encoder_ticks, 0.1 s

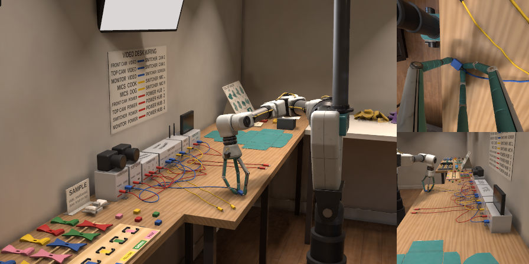R joints 85 60 -92 132 94 -85 98, 396 -188 13, -20 9 -98, 88 -43 -22, 22, tips 0 -38 200, 6 3 200, -6 3 200. Torso joints 341. Base. Camera -145 1704 717, 35 -91 -22, -93 -36 0
3017,2726,1003,3549,3119,1077,3159,22,0,-38,200,6,3,200,-6,3,200,341,0,0,2048

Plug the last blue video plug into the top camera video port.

2998,2685,1023,3334,3367,1037,2990,21,0,-39,198,5,3,200,-6,3,199,341,0,0,2048
